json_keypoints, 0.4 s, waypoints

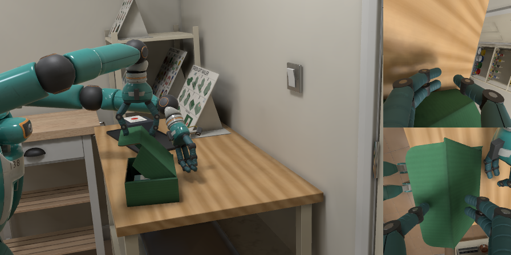R 515 -6 194, -4 1 -100, 100 -1 -4, 60, tips 0 -39 146, 12 38 146, -12 38 147. L 670 20 61, 26 -65 -71, 26 -66 70, 20, tips 0 19 146, 12 -18 147, -12 -18 146. Base. Camera 586 -1361 539, 6 97 -25, 99 -8 -6
{"right": {"points": [520.0, -7.5, 314.0, 475.1, -5.5, 195.8, 554.9, -6.4, 192.5], "thumb": [0.0, -39.3, 145.7], "index": [11.5, 37.7, 146.3], "middle": [-11.5, 37.6, 146.6]}, "left": {"points": [639.5, 98.8, 146.2, 675.4, 7.1, 74.8, 665.1, 33.6, 46.7], "thumb": [0.0, 19.3, 145.6], "index": [11.5, -17.9, 146.9], "middle": [-11.5, -17.8, 146.5]}, "base": [0.0, 0.0, 0.000]}

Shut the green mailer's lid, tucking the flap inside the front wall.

{"right": {"points": [518.5, -8.4, 310.4, 473.5, -6.7, 192.2, 553.6, -7.2, 188.9], "thumb": [0.0, -38.6, 145.5], "index": [11.5, 37.7, 146.2], "middle": [-11.5, 36.9, 146.8]}, "left": {"points": [637.7, 98.2, 146.1, 674.0, 6.5, 74.8, 663.5, 33.2, 46.6], "thumb": [0.0, 19.8, 145.6], "index": [11.5, -17.8, 147.0], "middle": [-11.5, -17.2, 146.4]}, "base": [0.0, 0.1, 0.000]}
